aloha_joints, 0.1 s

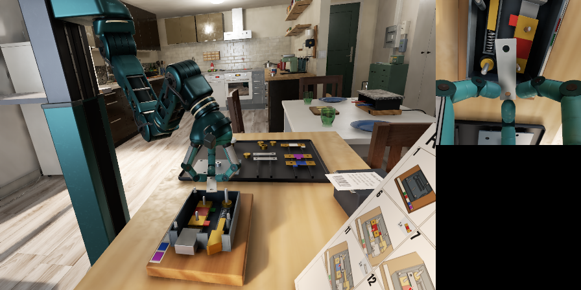R joints 54 40 92 12 -96 159, 399 -418 889, -8 -4 -100, -87 49 5, 19, tips 0 -20 136, 17 10 136, -12 7 134. Torso joints 580. Base. Camera 440 -939 1154, -4 94 -33, 100 1 -7
[0.937, 0.693, 1.605, 0.204, -1.668, 2.773, 0.13, 0.000, -0.020, 0.136, 0.017, 0.010, 0.136, -0.012, 0.007, 0.134, 0.580, 0.000, 0.000, 0.000]

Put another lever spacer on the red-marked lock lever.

[0.958, 0.683, 1.545, 0.104, -1.590, 2.875, 0.03, 0.000, -0.017, 0.134, 0.012, 0.007, 0.133, -0.012, 0.007, 0.134, 0.580, 0.000, 0.000, 0.000]
